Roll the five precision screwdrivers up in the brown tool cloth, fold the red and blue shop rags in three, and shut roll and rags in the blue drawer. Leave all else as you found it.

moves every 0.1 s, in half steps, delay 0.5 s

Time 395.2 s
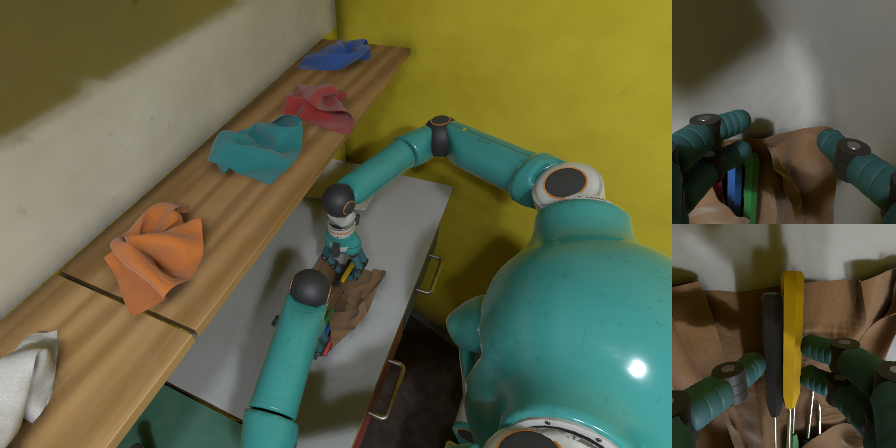C545 R489700405501600499592499461022t500479645i512518646m488517646e549635449 L464698355478597511412475540044t500531646i512470647m488470646e465650276

L502510500
hold
hold
hold
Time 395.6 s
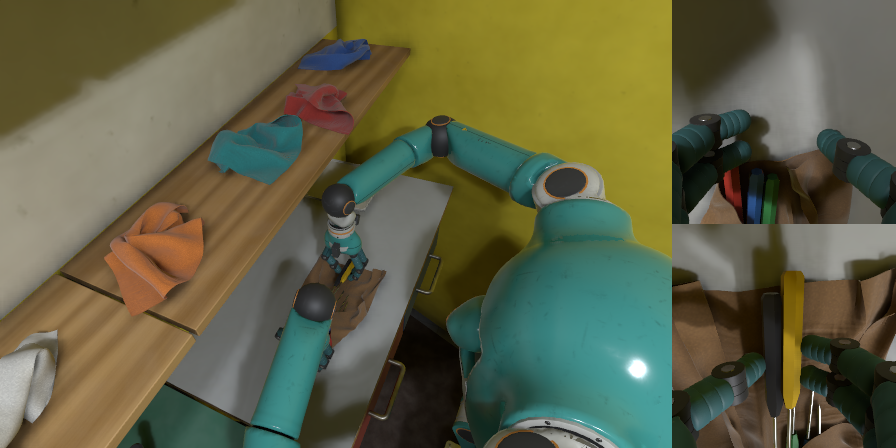C545 R489700405501600499592499461022t500479645i512518646m488517646e549635449 L466701349478597510412476540044t500531646i512470647m488470646e465652270

hold
hold
hold
hold
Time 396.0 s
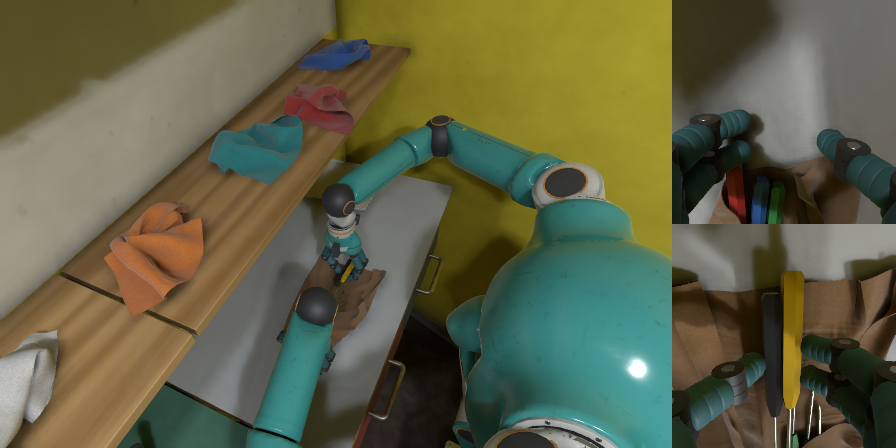C545 R489700405501600499592499461022t500479645i512518646m488517646e549635449 L466702349478597510412476540044t500531646i512470647m488470646e465653270

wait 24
L502500500500508502500
L504500503502520502500
L503500505504530503500
L505500507504536503500
L505498507504540503500
L505498507504540503500
L505498507504540503500
L507500507504540503500
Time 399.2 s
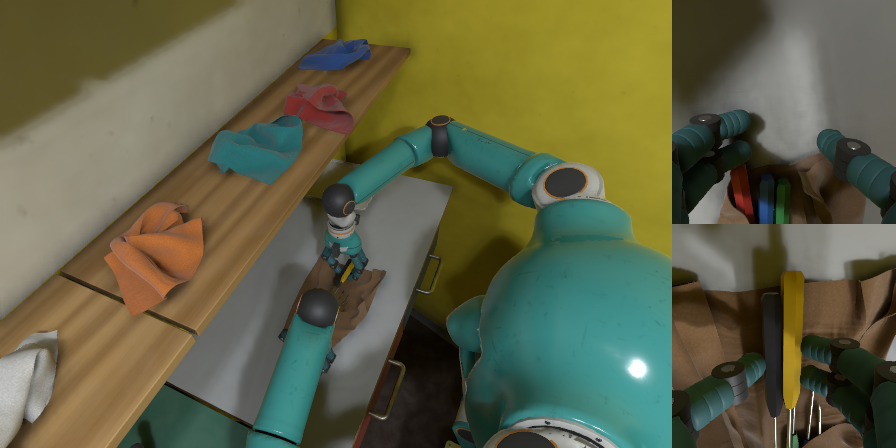C545 R489700405501600499592499461022t500479645i512518646m488517646e549635449 L467702350478597513416474548044t500531646i512470647m488470646e465652269

L505500507504540503500
L505500507504540503500
L505498507504540503500
L505498507501538504500
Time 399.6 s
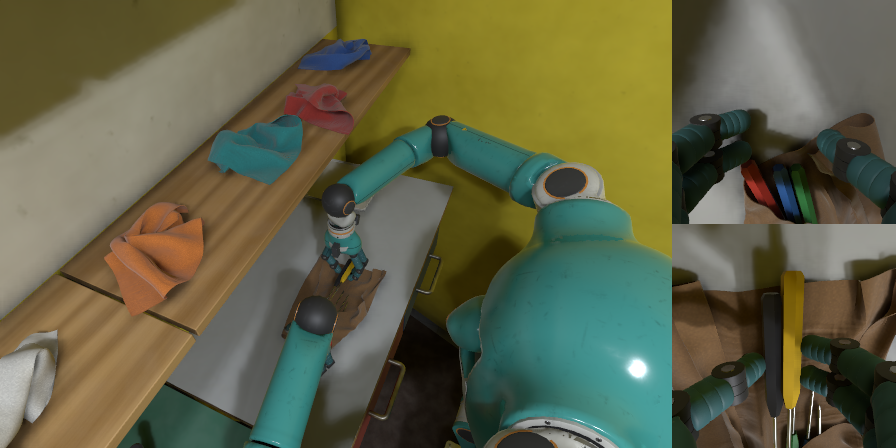C545 R489700405501600499592499461022t500479645i512518646m488517646e549635449 L468702351481596522434471570044t500531646i512470647m488470646e465651266

L503500505502532502500
L503500505502522502500
L502500502502510500500
hold
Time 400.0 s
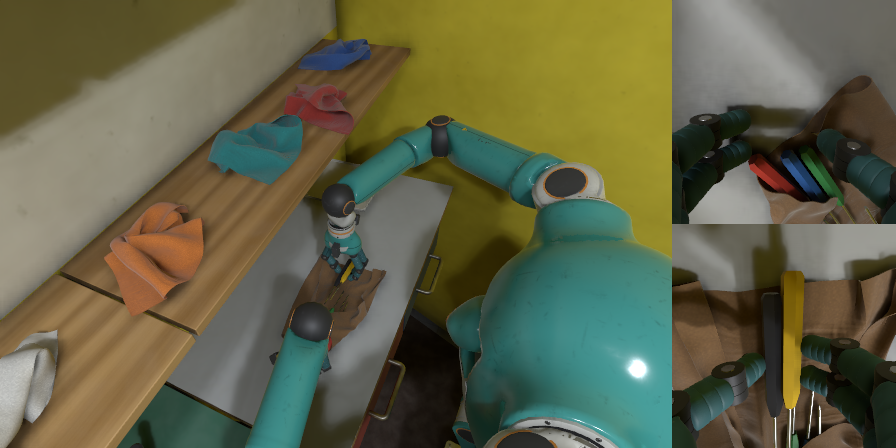C545 R489700405501600499592499461022t500479645i512518646m488517646e549635449 L469702353487595529458468585044t500531646i512470647m488470646e465650263

L500500500500500500500
hold
L500500500
hold
